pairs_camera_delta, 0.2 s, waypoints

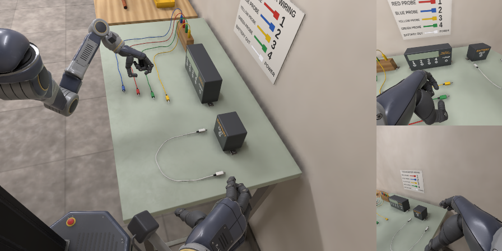R 36 138 472, -15 -9 98, 89 -45 9, 96, tips 15 -12 123, 21 106 124, 4 106 125, -13 107 122, -28 104 102. L -194 -203 1037, 17 91 38, -91 30 -30, 17, tips 17 -23 107, 17 -67 107, 6 -43 74, -10 -40 66, -21 -40 60. Base. Camera 800, 7 -63 -78

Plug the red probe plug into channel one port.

R: position x=+0 y=+0 z=+0 | L: position x=-17 y=+9 z=+43 rotation rx=+1.1 ry=+2.5 rz=+5.2 grip=-3 thumb thumb_x=+1 thumb_y=-2 thumb_z=+0 index index_x=+0 index_y=-1 index_z=+1 middle middle_x=+0 middle_y=+0 middle_z=+1 ring ring_x=+0 ring_y=+0 ring_z=+1 little little_x=+0 little_y=+1 little_z=-1 | base forward=+0 left=+0 turn_left=+0.0
